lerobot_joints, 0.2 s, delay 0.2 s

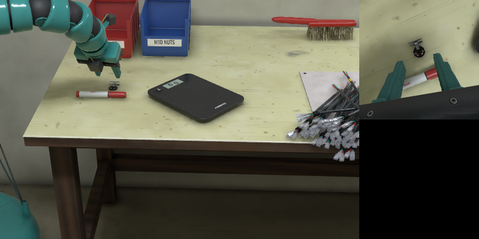R joints -30 2 25 20 -99 24 -64, 559 -34 69, 11 56 -82, 98 -19 0, 45. Torso joints 834. Camera 805 -1392 731, -3 86 -51, 100 4 0
{"j1.pos": -29.8, "j2.pos": 2.0, "j3.pos": 25.4, "j4.pos": 19.6, "j5.pos": -98.7, "j6.pos": 23.7, "j7.pos": -63.6, "grip.pos": 41, "t1.pos": 834.2}

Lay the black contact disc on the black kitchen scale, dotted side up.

{"j1.pos": -36.3, "j2.pos": 2.9, "j3.pos": 22.5, "j4.pos": 16.7, "j5.pos": -102.8, "j6.pos": 22.0, "j7.pos": -67.9, "grip.pos": 41, "t1.pos": 834.2}
